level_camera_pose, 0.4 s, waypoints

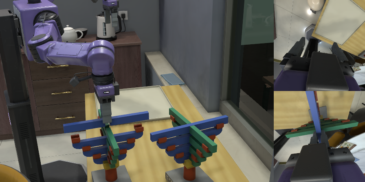R -119 505 991, 0 100 0, 26 0 -96, 15. L -152 370 1834, 0 100 0, 41 0 -91, 94. Base. Camera 772, -2 39 92, 100 4 0
R470626498500600500526500404015 L462593708500600500541500409094 B500500500

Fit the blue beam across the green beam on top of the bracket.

R470631497500600500526500404000
